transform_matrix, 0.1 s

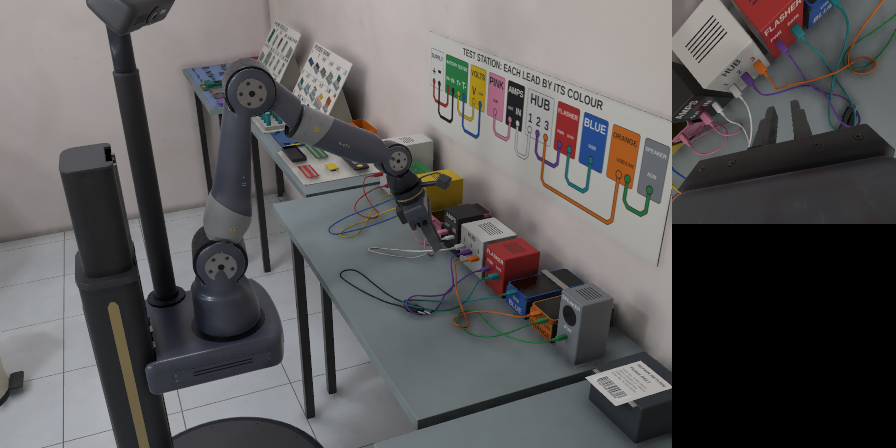R 530 -82 908, 40 -17 -90, -40 -92 0, 22. Base. Camera -89 -1303 1638, 27 85 -45, 95 -32 -4
matrix: 0.826 -0.400 0.397 0.530 -0.362 -0.916 -0.171 -0.082 0.432 -0.002 -0.902 0.908; gripper: 0.022
base: 0.000 0.000 0.000

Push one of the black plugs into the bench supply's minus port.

matrix: 0.699 -0.632 0.334 0.502 -0.572 -0.775 -0.270 -0.078 0.430 -0.003 -0.903 0.909
